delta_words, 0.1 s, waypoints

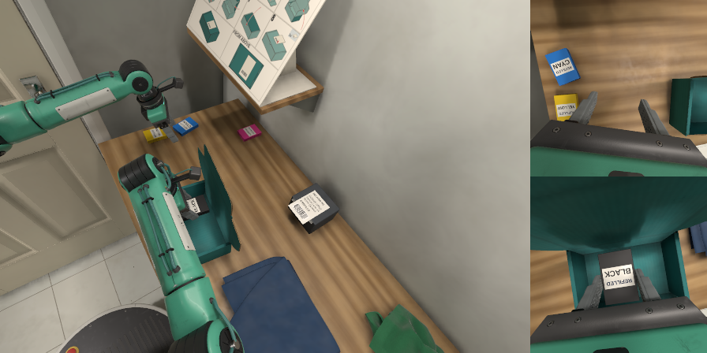R -125 685 368, 36 92 16, 44 -1 -90, 55. L -222 666 638, 30 95 4, 29 -5 -95, 70. Base. Camera 803, 10 81 58, 99 -13 0

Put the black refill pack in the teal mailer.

R left 13 down 11 away 30 tipaway 1 close 3 L right 1 up 1 near 1 tipright 1 B500500500
